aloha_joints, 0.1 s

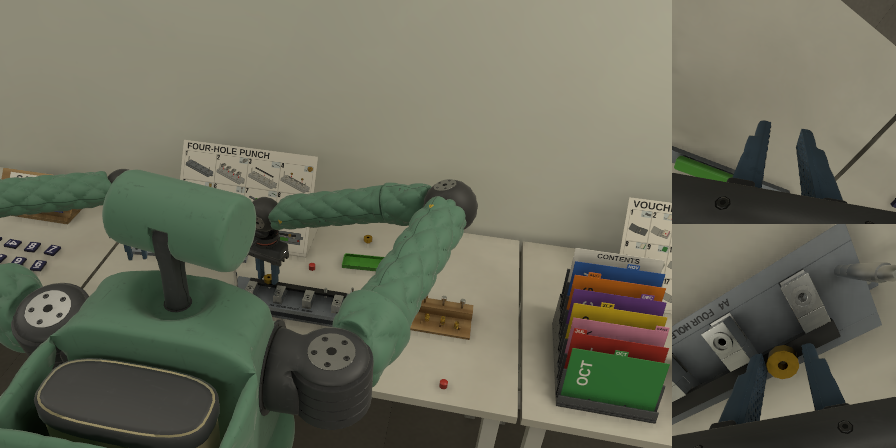R joints 94 20 -110 102 -91 71 -81, 704 73 76, 0 0 -100, 28 96 0, 34. L joints 104 74 -111 125 88 -81 71, 603 393 171, 0 0 -100, -34 94 -1, 26. Torso joints 664. Base. Camera -670 -395 1296, 79 16 -59, 21 -98 2
[1.807, 1.285, -1.940, 2.188, 1.534, -1.407, 1.243, 0.23, 1.635, 0.342, -1.921, 1.782, -1.593, 1.237, -1.420, 0.31, 0.664, 0.000, 0.000, 0.000]

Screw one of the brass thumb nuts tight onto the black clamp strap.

[1.811, 1.285, -1.937, 2.189, 1.539, -1.413, 1.242, 0.23, 1.640, 0.344, -1.919, 1.784, -1.589, 1.238, -1.884, 0.31, 0.661, 0.000, 0.000, 0.000]
